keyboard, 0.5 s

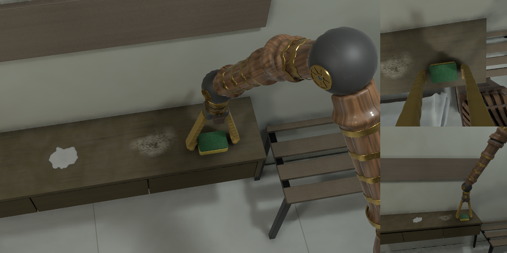R 108 1654 867, 0 100 0, 98 0 19, 123. Camera 1686, 2 87 49, 100 -2 0

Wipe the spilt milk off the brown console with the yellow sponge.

> f4 x40
